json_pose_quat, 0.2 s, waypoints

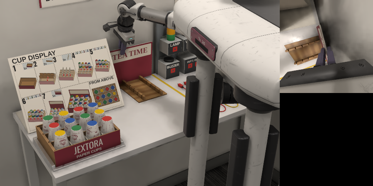R 943 200 176, 27 9 -96, 92 28 28, 8. Base. Camera -751 534 869, 86 -21 -47, -25 -97 -1
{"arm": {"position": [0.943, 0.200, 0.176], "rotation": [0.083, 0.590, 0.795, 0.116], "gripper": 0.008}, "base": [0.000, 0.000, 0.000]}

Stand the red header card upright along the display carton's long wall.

{"arm": {"position": [0.940, 0.199, 0.183], "rotation": [0.076, 0.591, 0.797, 0.102], "gripper": 0.006}}
